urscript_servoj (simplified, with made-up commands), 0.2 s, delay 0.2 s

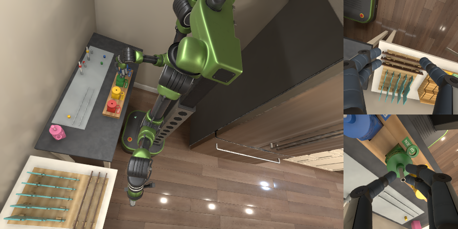R joints -30 -16 123 -30 -90 -119, 357 -105 993, -7 8 -99, -82 56 10, 15, tips 0 -16 144, 12 17 146, -12 14 146. L joints 81 6 129 -14 -96 -165, 117 631 1151, 0 0 -100, -22 97 0, 70, tips 0 44 146, 12 -43 147, -12 -43 147. Torso joints 788. Base. Camera 213 655 2012, -24 -46 -85, -94 -13 33
right: servoj([-0.5295, -0.2817, 2.1466, -0.5219, -1.5640, -2.0741])
right: rq_move(226)
right: set_thumb([0.000, -0.016, 0.144])
right: set_index([0.012, 0.017, 0.146])
right: set_middle([-0.012, 0.014, 0.146])
left: servoj([1.4189, 0.0961, 2.2552, -0.2411, -1.6804, -2.8756])
left: rq_move(114)
left: set_thumb([0.000, 0.044, 0.146])
left: set_index([0.012, -0.043, 0.147])
left: set_middle([-0.012, -0.043, 0.147])
set_torso([0.788])
set_base([0.000, 0.000, 0.0000])

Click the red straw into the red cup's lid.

right: servoj([-0.4126, -0.0580, 2.0670, -0.4737, -1.6209, -2.2824])
right: rq_move(213)
right: set_thumb([0.000, -0.019, 0.145])
right: set_index([0.012, 0.019, 0.147])
right: set_middle([-0.012, 0.019, 0.146])
left: servoj([1.4174, 0.0961, 2.2545, -0.2424, -1.6802, -2.8747])
left: rq_move(113)
